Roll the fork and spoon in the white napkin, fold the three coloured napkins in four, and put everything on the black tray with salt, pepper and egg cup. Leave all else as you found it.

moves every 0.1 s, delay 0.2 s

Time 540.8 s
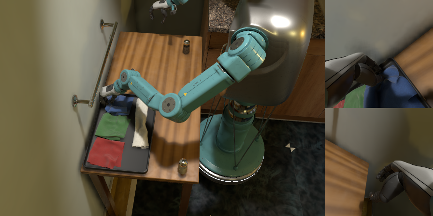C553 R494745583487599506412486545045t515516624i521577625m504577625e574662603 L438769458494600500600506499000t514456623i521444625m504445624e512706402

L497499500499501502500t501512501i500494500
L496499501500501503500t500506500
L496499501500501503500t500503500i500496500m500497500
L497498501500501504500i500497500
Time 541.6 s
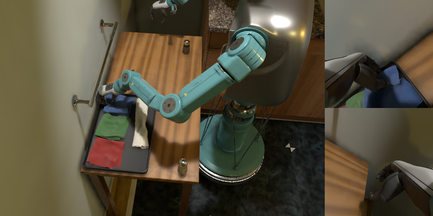C553 R494744583487599506412486545045t515516624i521577625m504577625e574662603 L435767458485599500599515496019t515470625i521436625m504436625e512706402

L501494501500500501500
L502495500m500499500
L502495500
L502494500
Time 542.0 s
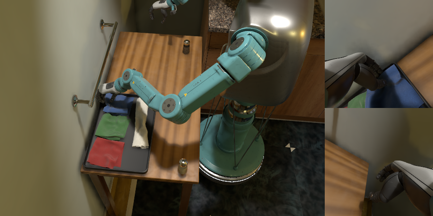C553 R494744583487599507412486545045t515516624i521577625m504577625e574662603 L435765459483598500598517496019t515470625i521436625m504436625e512705401

L502494500
L502494500
L502495501t500502500i500498500m500498500
L503496501500501499500t500504500i500497500m500497500
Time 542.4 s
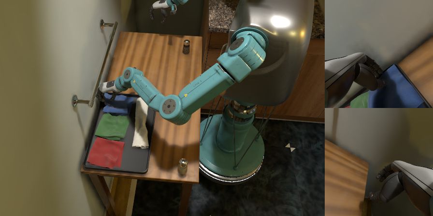C553 R494744583487599506412486545045t515516624i521577625m504577625e574662603 L436762459483598500598517496020t515470625i521436625m504435625e512705399

L504496502t500503500i500497500
L504497502500501498500
L504497502
L504497502500501498500
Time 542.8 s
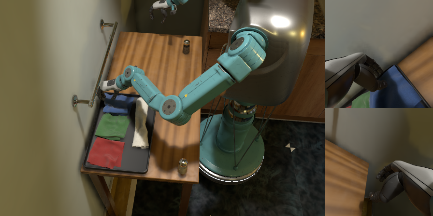C553 R494744583487599507412486545045t515516624i521577625m504577625e574662603 L438761459484599500599516495026t515474625i521433625m504433625e512704398

L505497502t500503500i500497500m500497500
L505497502500501498500t500505500i500495500m500495500
L505498502i500496500m500496500
L504497502500501498500
